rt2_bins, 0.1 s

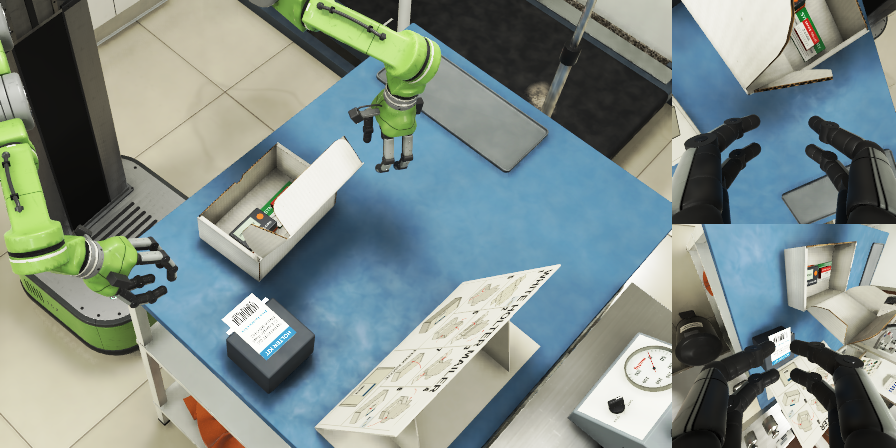R 566 -283 227, 32 57 -76, 7 79 61, 14, tips 18 -16 145, 18 14 144, -18 14 144, -18 -13 144. L 678 194 194, -6 -7 -100, -83 56 1, 53, tips 19 35 146, 18 -35 146, -18 -35 147, -18 34 146. Base. Camera 1182 -739 1581, -29 45 -84, 78 62 7

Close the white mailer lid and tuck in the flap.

0 137 144 123 144 130 125 209 127 127 128 128 130 128 128 130 128 128 125 128 128 128 128 128 128 128 146 128 128 128 128 128 128 128 128 128 128 128 128 128 128 128
